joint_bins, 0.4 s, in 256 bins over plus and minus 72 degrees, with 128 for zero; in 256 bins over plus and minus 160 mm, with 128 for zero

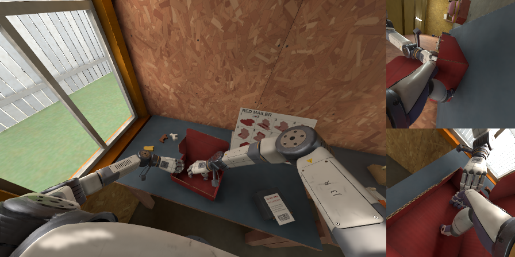R joints 81 -2 -144 73 5 11 78, 437 84 17, 0 0 -100, -8 100 0, 64, tips 19 7 124, 21 87 125, 4 87 125, -12 87 122, -27 89 109. L joints 11 46 -40 78 125 -49 -144, 459 210 17, 52 -39 -76, 28 92 -28, 10, tips 8 -34 123, 21 -58 124, 4 -59 124, -13 -60 122, -29 -64 110. Torso joints 836. Camera 119 20 749, 67 20 -71, 28 -96 0

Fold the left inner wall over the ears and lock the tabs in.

128 129 128 129 128 127 128 167 128 128 128 128 128 128 128 128 128 128 128 128 128 128 128 129 135 124 139 127 133 136 31 128 128 128 128 128 128 128 128 128 128 128 128 128 127 128 129
